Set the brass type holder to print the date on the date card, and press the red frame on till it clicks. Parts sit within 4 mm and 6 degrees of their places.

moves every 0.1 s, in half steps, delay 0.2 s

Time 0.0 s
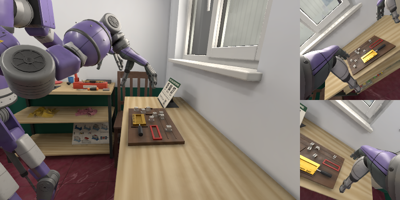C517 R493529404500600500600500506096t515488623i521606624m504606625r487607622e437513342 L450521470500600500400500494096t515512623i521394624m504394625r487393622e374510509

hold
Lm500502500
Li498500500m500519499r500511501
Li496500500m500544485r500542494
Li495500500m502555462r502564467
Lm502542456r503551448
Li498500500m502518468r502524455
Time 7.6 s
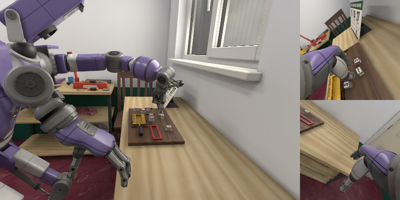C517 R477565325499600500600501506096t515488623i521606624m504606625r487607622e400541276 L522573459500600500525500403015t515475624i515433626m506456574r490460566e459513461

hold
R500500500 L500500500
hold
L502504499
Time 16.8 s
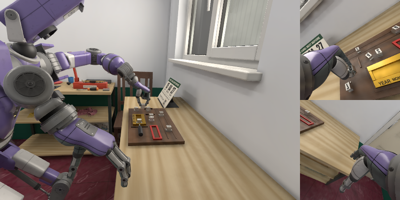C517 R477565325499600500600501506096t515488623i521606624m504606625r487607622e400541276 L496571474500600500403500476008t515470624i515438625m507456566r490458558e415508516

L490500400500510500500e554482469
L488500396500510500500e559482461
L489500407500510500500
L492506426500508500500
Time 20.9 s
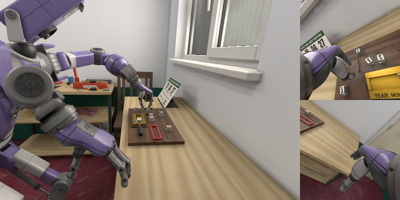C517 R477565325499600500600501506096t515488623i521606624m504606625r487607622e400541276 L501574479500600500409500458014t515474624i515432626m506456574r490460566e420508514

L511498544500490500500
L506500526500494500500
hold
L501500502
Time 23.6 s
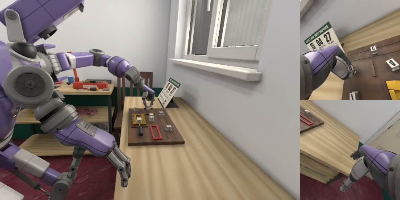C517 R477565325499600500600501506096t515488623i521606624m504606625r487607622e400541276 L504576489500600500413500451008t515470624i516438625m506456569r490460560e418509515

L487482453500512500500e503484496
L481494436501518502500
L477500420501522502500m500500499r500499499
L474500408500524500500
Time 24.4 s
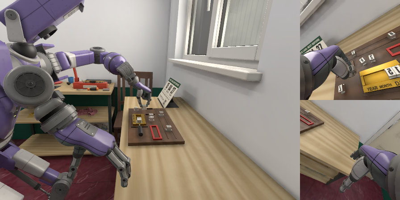C517 R477565325499600500600501506096t515488623i521606624m504606625r487607622e400541276 L496570463500600501404501474008t515470624i516438625m507456565r490458557e424505511

L484510445500514500500
L488516463500510500500
L495522480
L499526494e507504496
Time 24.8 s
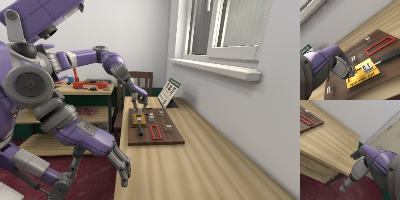C517 R477565325499600500600501506096t515488623i521606624m504606625r487607622e400541276 L492572449500600501401500486008t515470624i516438625m507456565r490458557e429505508

L500518500
hold
hold
hold
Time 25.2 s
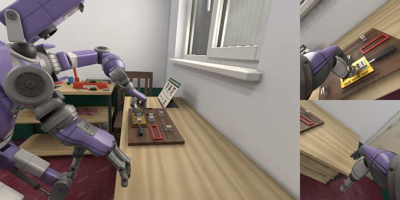C517 R477565325499600500600501506096t515488623i521606624m504606625r487607622e400541276 L492576447500600500401500488008t515470624i516438625m507456565r490458557e430506507

L502502499501500502500
L504504496500500504500
L504506494
L502508495
L499510498
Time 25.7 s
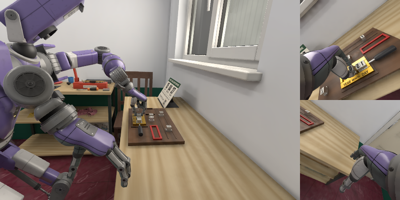C517 R477565325499600500600501506096t515488623i521606624m504606625r487607622e400541276 L492576447498600500401498488008t515470624i516438625m507456565r490458557e431506506

L499512498
L501512497
L501508497t500494499i500505499
Lt500498500i500502500
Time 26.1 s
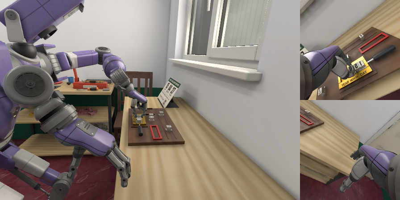C517 R477565325499600500600501506096t515488623i521606624m504606625r487607622e400541276 L492579446498600500401498488008t515470624i516438625m507456565r490458557e432507505

Lt500501500i500499500
Li500499500
Lt500502500i500498500
Lt500503500i500498500
Lt500503500i500497500
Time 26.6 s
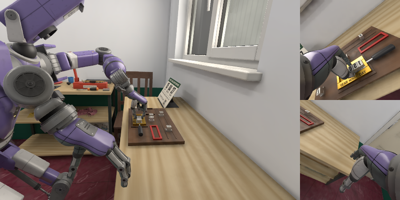C517 R477565325499600500600501506096t515488623i521606624m504606625r487607622e400541276 L492579446498600500401498488011t515472625i515436626m507456565r490458557e432507505

Lm500500502r500501503
Li500498500m500501505r500501505
L500496500m500500504r500502506
L500482500r500501505
L501470502500498500500m500500502r500501504
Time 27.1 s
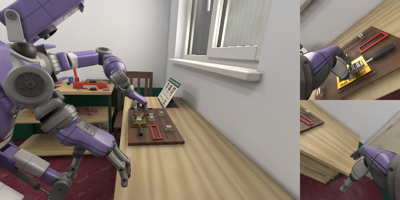C517 R477565325499600500600501506096t515488623i521606624m504606625r487607622e400541276 L492579446498600500401498488014t515474625i515433626m507457568r490459561e432507505

L509474509500494500500m500500502
L520488517500490500500m500500502
L535496529499482498500m500500502
L546500542501474497500m500500502e511498490
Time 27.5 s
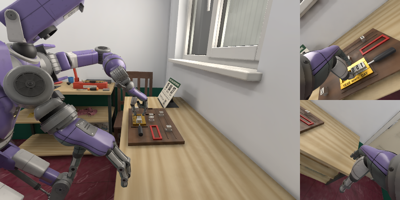C517 R477565325499600500600501506096t515488623i521606624m504606625r487607622e400541276 L493575447498600500401498485015t515474625i515432626m507456570r490460566e431505506

L550500546501470497500m500500502e512498489
L549498545501472497500m500500502e512500489
L539498537499478498500e511500490
L526496525500484500500
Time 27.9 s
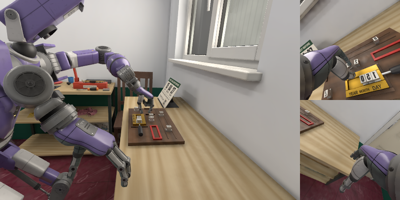C517 R477565325499600500600501506096t515488623i521606624m504606625r487607622e400542276 L503574455500600500406500467015t515474625i515432626m507457573r490460566e434505504

L513498513
hold
L500500500
hold
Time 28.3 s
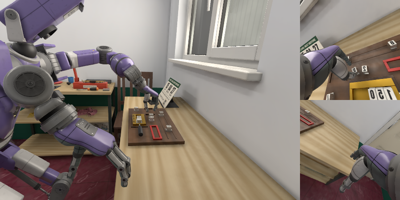C517 R477565325499600500600501506096t515488623i521606624m504606625r487607622e400541276 L508574460499600500409500458015t515474625i515432626m507457574r490460566e435505503

hold
L502510499
L502522499
L502530499
L502526499t500498500
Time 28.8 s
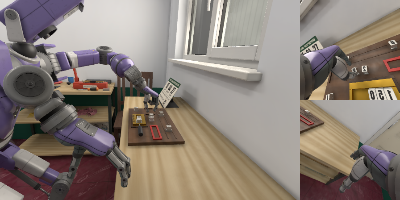C517 R477565325499600500600501506096t515488623i521606624m504606625r487607622e400541276 L508576460500600500409500458015t515474625i515432626m507457574r490460566e435506502

L500520500t500494499i500505499r500499499
L500512500t500497500i499502500r500499500
L500508500t500495500i500505500
Lt500501500i500499500r500500501
